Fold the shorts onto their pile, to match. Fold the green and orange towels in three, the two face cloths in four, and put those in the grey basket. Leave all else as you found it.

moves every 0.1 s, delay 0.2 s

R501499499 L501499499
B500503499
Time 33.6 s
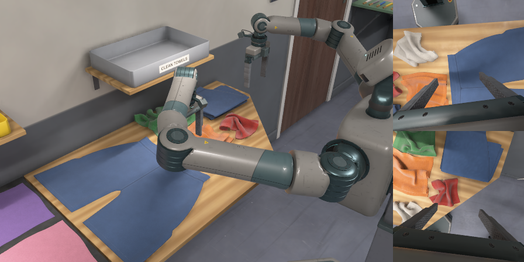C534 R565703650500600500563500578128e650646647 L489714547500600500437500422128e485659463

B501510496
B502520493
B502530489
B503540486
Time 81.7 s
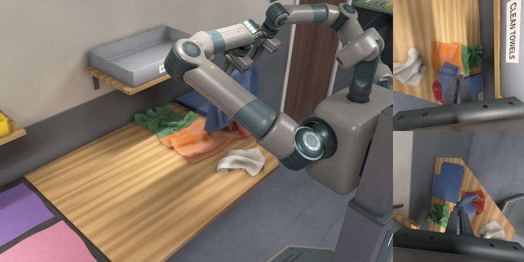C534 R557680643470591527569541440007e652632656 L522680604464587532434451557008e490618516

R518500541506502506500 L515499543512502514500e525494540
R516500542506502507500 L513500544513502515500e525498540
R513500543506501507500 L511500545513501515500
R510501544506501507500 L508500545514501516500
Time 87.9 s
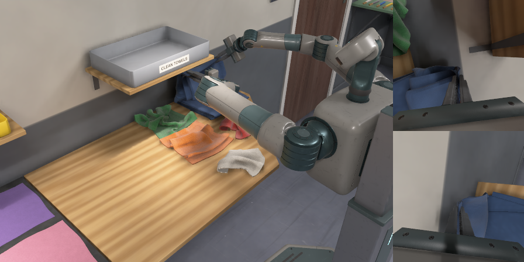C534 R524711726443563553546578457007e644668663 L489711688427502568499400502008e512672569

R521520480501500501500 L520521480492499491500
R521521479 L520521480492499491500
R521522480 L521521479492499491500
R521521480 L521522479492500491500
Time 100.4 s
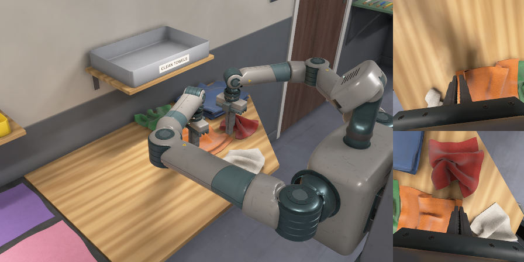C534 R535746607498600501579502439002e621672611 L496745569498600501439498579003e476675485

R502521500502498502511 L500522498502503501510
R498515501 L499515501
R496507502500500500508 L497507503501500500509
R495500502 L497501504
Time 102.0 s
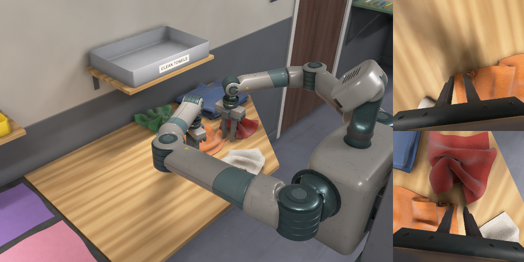C534 R534755610500600500582500443029e619676611 L494755572500600501445499584029e478681488

R500496499
R500492500500500500483
R496491502502500503500
R493493505504500506494
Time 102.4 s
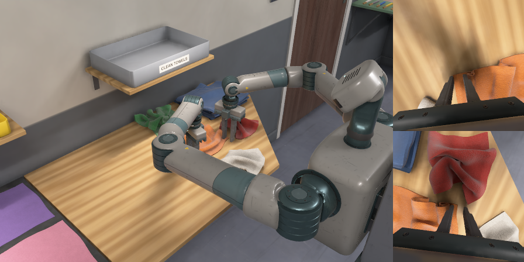C534 R534755610500600500582500443027e618676610 L494755572499600501445499584029e478681488

R493497504506500509500
R496499503506500509497
R498503500504500507500
R499505499502500504506
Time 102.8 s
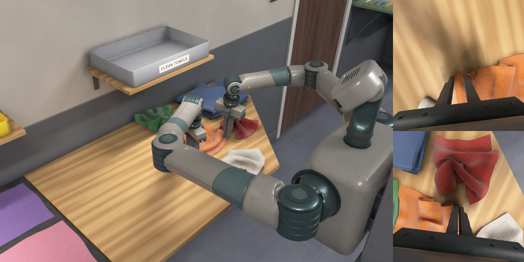C534 R532753612494600505582508443000e620676611 L494755572500600501445499584029e478681488

R500506499
R500506498
R500504499
R500503499500500500511
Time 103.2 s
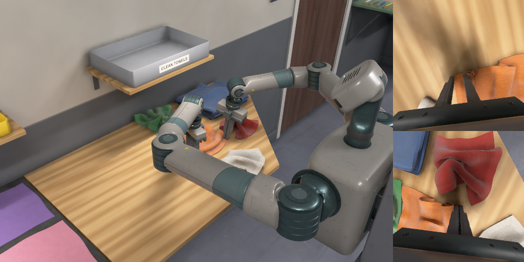C534 R532755612489599508581514443002e624677611 L494755572499600501445499584029e478681488

R498502500
R497503501500500499507
R496502502
R495502502500500500507
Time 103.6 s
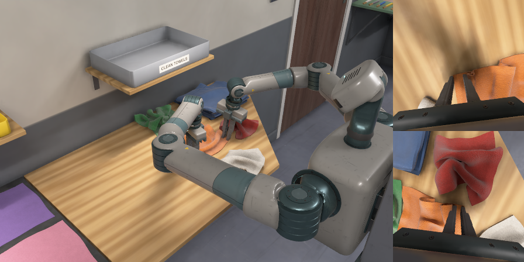C534 R532755612488599508581514443019e624677611 L494755572499600501445499584029e478681488

R495502502
R496502502
hold
R498503501500500499500
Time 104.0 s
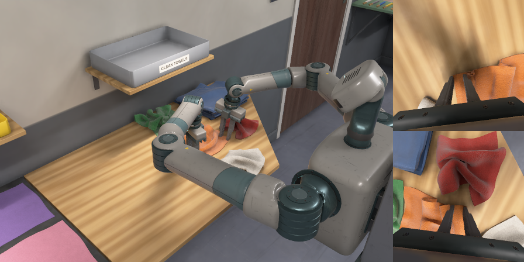C534 R530754613489599507581513443027e622677611 L494755572499600501445499584029e478681488

R499504500497500493500
R500504500493500488500
R499504499493500489500
hold
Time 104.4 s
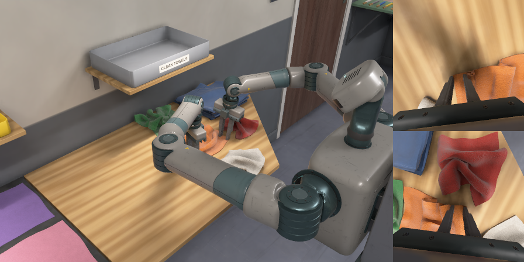C534 R530755613493600505582509443027e620677611 L494755572499600501445499584029e478681488

hold
hold
hold
L500502498502500501500
R501502499500500500495 L500503498504500503494
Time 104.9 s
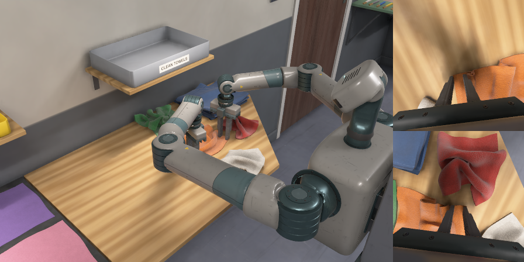C534 R529755614500600500582500443027e614677609 L494755572499600501445499584029e478681488

hold
hold
hold
R500502499500500499500
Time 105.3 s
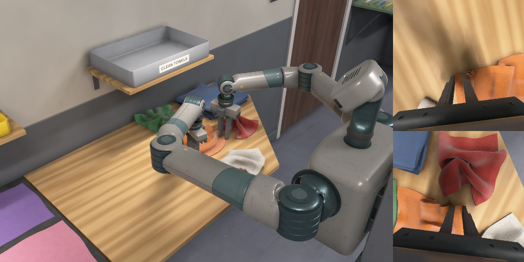C534 R529755614500600500582500443022e614677609 L494755572497600504445495584023e477681486

R500502499500500499494 L500503499500500500493
hold
hold
hold
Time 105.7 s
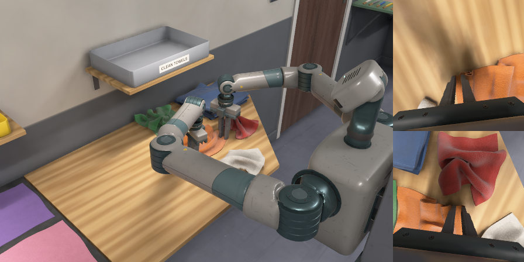C534 R529755614500600500582500443017e614677609 L494755572497600504445495583016e477681486

R501502499500500500495 L500503499500500500495
hold
hold
hold
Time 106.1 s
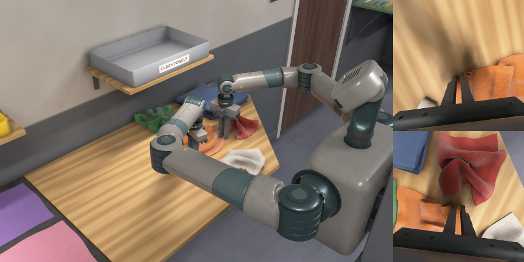C534 R529755614500600500582500443012e614677609 L494755572497600504445495583012e477681486

R501502499500500499494 L500503498501500500494
R501502499500500499494 L500503498501500500494
R500502499500500499495 L500503498500500500500
hold
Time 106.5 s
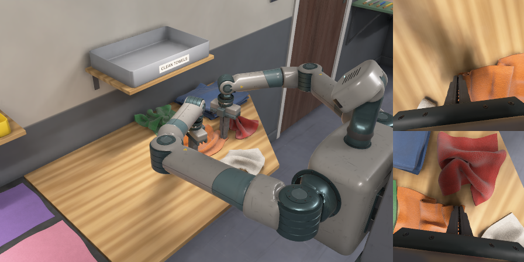C534 R529755614500600500582500443003e614677609 L494755572497600505445494583003e477681486

R500502499500500500500
hold
hold
hold
hold
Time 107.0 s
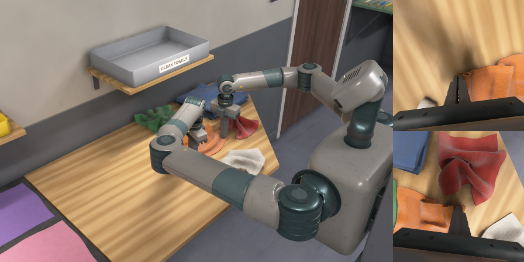C534 R529755614500600500582500443000e614677609 L494755572497600505445494583003e476681486

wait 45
R501502499503500505500
R500502500506500509513
R498501501506500509500
R496501502
hold
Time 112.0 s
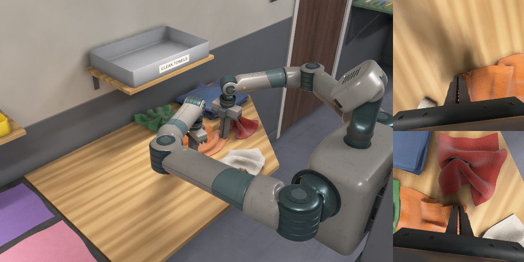C534 R529755614494600504582507443013e617677610 L494755572497600505445494583003e476681486

hold
R499498500499500497500
R501494499497500495523
R505494497
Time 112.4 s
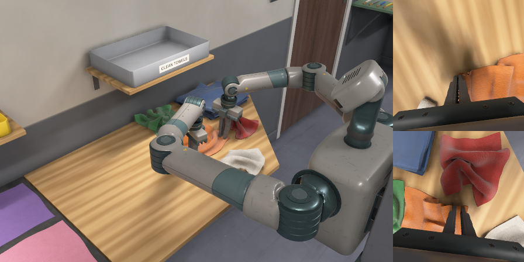C534 R528755614492600506582510443013e618677610 L494755572497600505445494583003e476681486

R508496493
R508498494e503497501 L500503498500500500495
R505499496
R501501498
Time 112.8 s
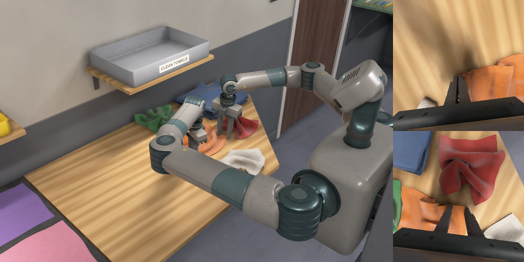C534 R530754613496600503582505443036e617676610 L494755572497600505445495583003e476681486

R500505498
R500506499
R500506499
hold
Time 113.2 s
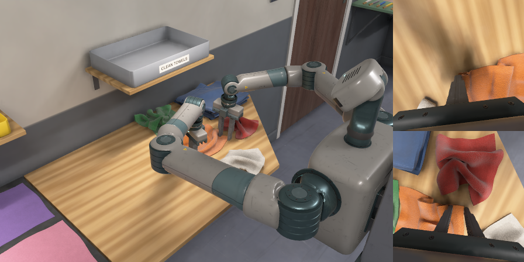C534 R531754613496600503582505443036e618676610 L494755572497600505445494583000e476681486

hold
R500502499500500500493
hold
hold
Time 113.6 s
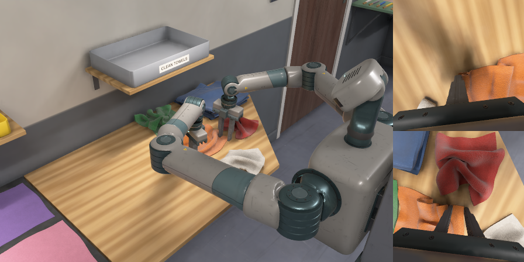C534 R531755613496600503582505443032e618676610 L494755572497600505445494583000e476681486

hold
R501502499500500500494
hold
R501502499500500499494
hold
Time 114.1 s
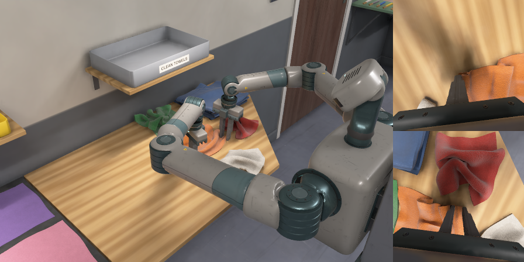C534 R531755613496600503582505443023e618676610 L494755572497600505445494583000e476681486

R500502499501500499494
hold
R501502499500500500494
R501502499500500500494
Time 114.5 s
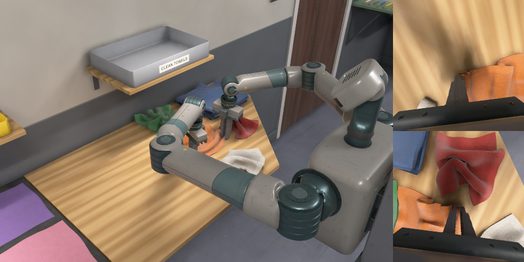C534 R531755613496600503582505443012e618676610 L494755572497600505445494583000e476681486

hold
hold
hold
R501502499500500499490
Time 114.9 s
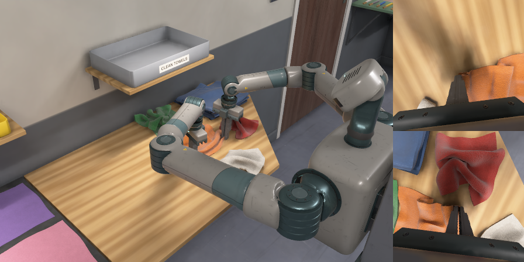C534 R531755613496600503582505443005e618676610 L494755572497600505445494583000e476681486

hold
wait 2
R501502499500500500500
hold
hold
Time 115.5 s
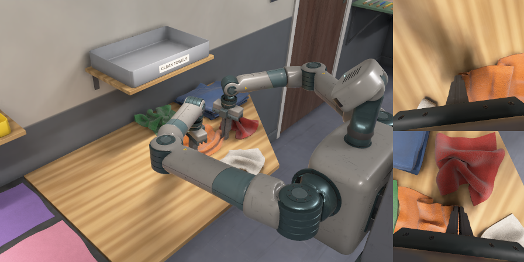C534 R531755613496600503582505443004e618676610 L494755572497600505445494583000e476681486

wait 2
R501495499 L500496498
R501489499 L500490498
R500483499 L500484498
R500479498 L500480498
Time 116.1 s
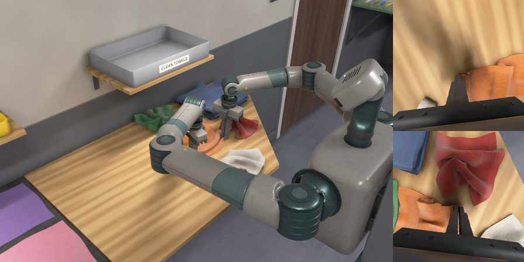C534 R531755613496600503582505443004e618676610 L494755572497600505445494583000e476681486

R500478498 L501478498
R501480498 L501480498
R500486499 L500485499
R500492499
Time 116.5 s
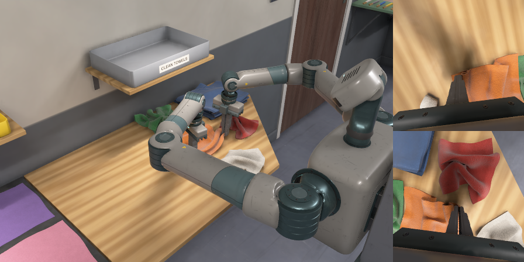C534 R531749613496600503582505443004e618673610 L494749572497600505445495583000e476678486

hold
hold
hold
L506508497503494502500
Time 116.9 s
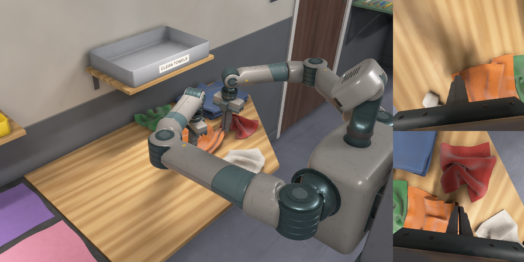C534 R531746613496600503582505443004e619672610 L494746572497600505445495583000e476676486

L510516495505489504500
L509523495505490504500e497510496
Re496500499 L505522496504494503500
L501517498
L500512499
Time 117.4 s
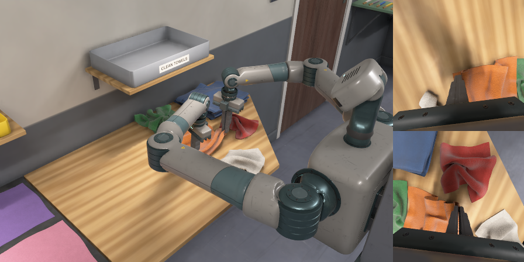C534 R531746613496600503582505443004e619672610 L497750571493599508438489578000e475678484

hold
L500503499500500500513
L498502501
L496502503500500500516
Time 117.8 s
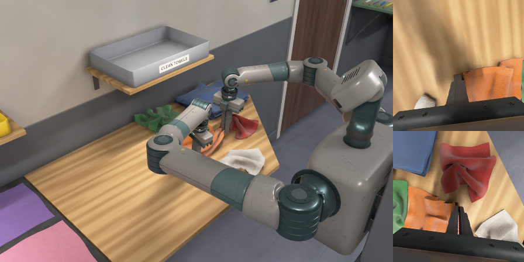C534 R531746613496600503582505443004e618671610 L497755571492599510437487577000e474679484

L495502503
L496503503
L496503502500500500500
L498502501
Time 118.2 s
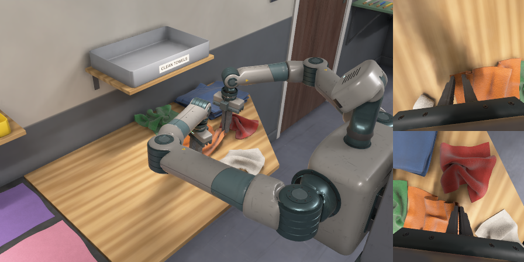C534 R531746613496600503582505443004e618671610 L496754572492599510437487577021e475679485

L498499500497500498500
L500495499495500496516
L502495496495500496500
L505496494
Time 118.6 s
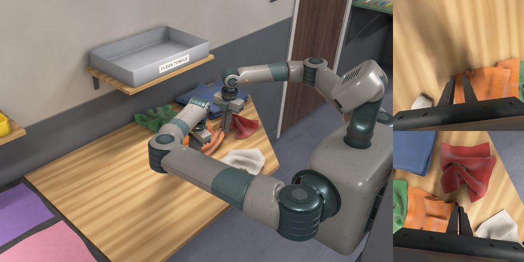C534 R531746613496600503582505443004e618672610 L495754573493599509437489577021e476680485

L505497493
L503498495
L501501498
L500505499
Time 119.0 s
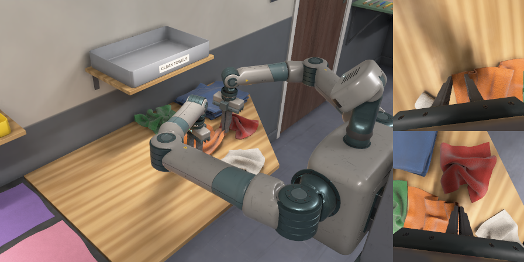C534 R531746613496600503582505443004e618671610 L496753572496600504437494577037e477679486

L500507499
L500506499
hold
hold
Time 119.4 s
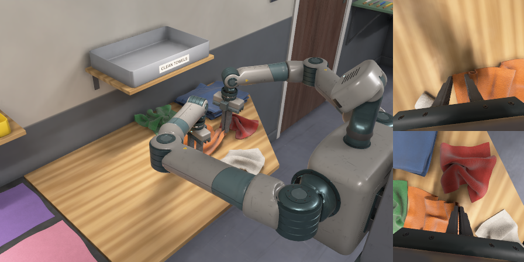C534 R531746613496600503582505443004e618671610 L496755572496600504437494577037e476680486

hold
L501503498500500500493
hold
hold
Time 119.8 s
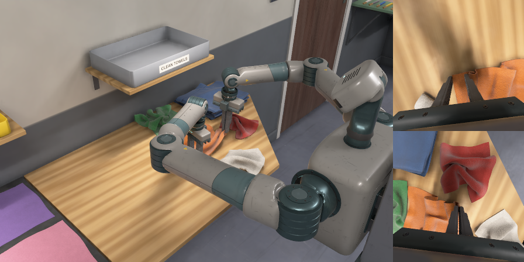C534 R531746613496600503582505443004e618671610 L496755572496600504437494577037e477680486

hold
L500502498500500500494
hold
L500502499500500500494
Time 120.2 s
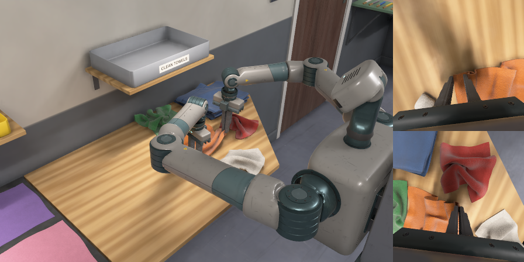C534 R531746613496600503582505443004e618671610 L496755571496600504437494577030e477680486

hold
L500502498500500500493
hold
L500502498500500500494
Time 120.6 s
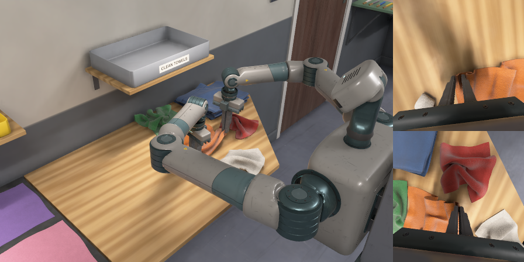C534 R531746613496600503582505443004e618671610 L496755572496600504437494577019e477680486

L500502498500500500494
hold
hold
hold
L500502498500500500490
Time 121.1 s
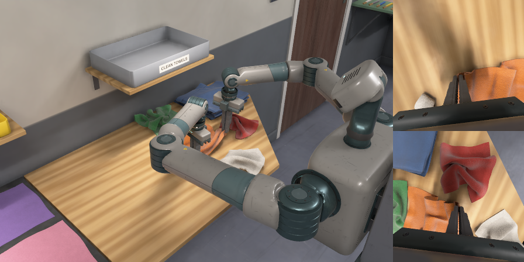C534 R531746613496600503582505443004e618671610 L496755572496600504437494577005e476680486

hold
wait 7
R500494499500501500500 L499494499500499500500
R501489499500502500500 L499484500500498500500
R501480499500504500500 L497469501500496500500
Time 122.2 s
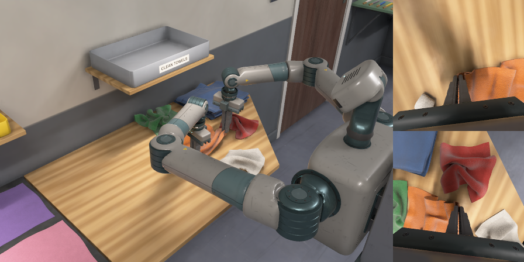C534 R531746613496600503582505443004e618671610 L496755572496600505437494577004e476680486

R502474498501506500500 L497457501500494500500
R502467498501507500500 L497450501500493500500
R502465497501507501500 L498448500500493501500e503469502
R501462498501507501500 L498448500501493501500
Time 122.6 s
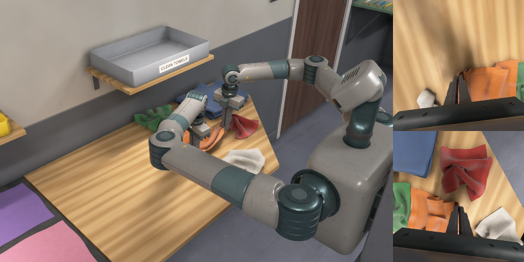C534 R531741613496600503579505439004e619669610 L495747572496600505434494575004e476676486

R501461498501507501500 L498448500501494501500
R501458497502505502500 L499448499502496502500
R500455496503502503500 L499448497503498503500
R500451496504501504500 L500448495504499505500
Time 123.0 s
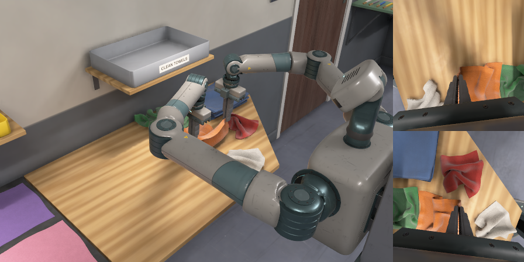C534 R531729613495600505574507433004e620663610 L495730573494600505428492569004e477666487

R500449496504500505500 L500449494504499505500
R499448495504501505500 L499450493504499505500e501470492
R499448494504500505500 L498451492504500505500e501470490
R498449492505500505500e502474494 L497451491505500505500e500470488
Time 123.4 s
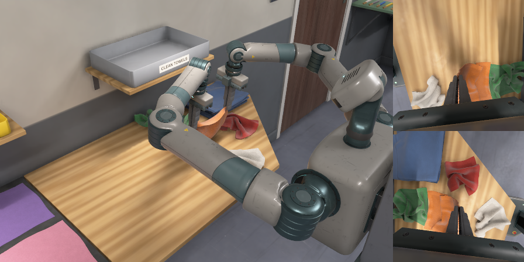C534 R531713612491599509573512432004e622656610 L494712572490599509428486568004e477656485

R498449491505500505500 L497451490505500505500
R497449488505500506500 L497450487505500505500
R496450486505500506500 L497450485505500506500
R495451482505500506500 L496451481505500506500
